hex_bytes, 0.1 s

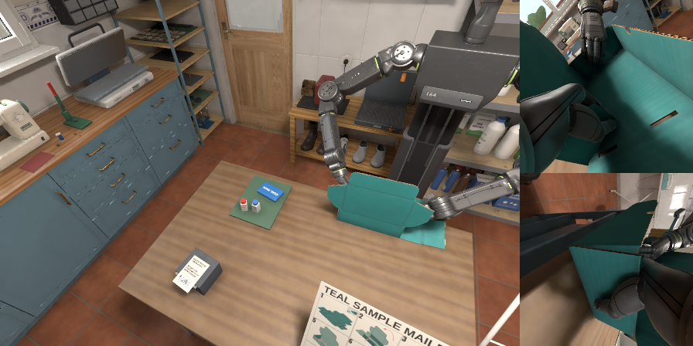R 273 954 720, -37 72 -59, 90 12 -42, 6, tips 14 29 104, 18 48 105, 4 48 104, -10 49 101, -23 53 92. L 454 969 617, -10 99 5, 95 11 -31, 0, tips 15 -38 102, 13 -48 105, 3 -44 104, -9 -39 101, -23 -43 91. Base. Camera 1832, -6 71 70, 100 9 0

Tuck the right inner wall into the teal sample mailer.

7A17B17778218397ADFEC8008008008008008008008008008008008008008008007D27CA7798397F77F7FFF800800800800800800800800800800800800800800800800800800
